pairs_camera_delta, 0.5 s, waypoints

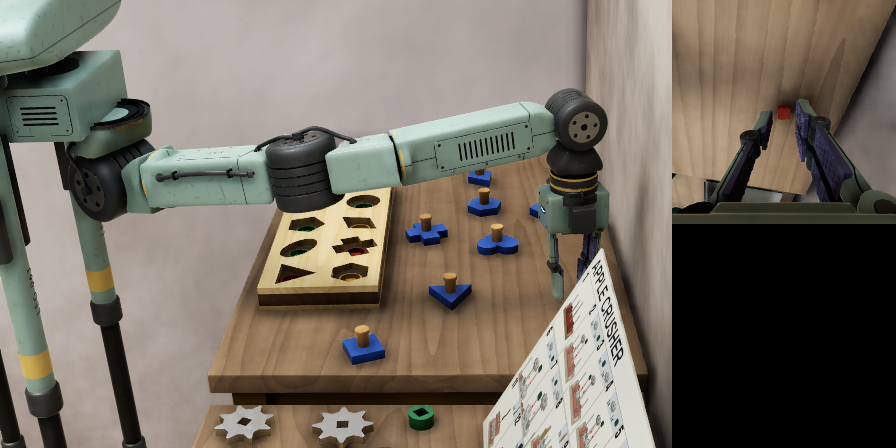R 333 85 1482, 8 91 41, 99 -12 8, 27. Base. Camera 751, -8 -91 -41

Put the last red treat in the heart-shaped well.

position x=+1 y=+15 z=+7 rotation rx=-0.1 ry=-0.4 rz=-0.3 grip=-6 | base forward=+1 left=+0 turn_left=+0.0
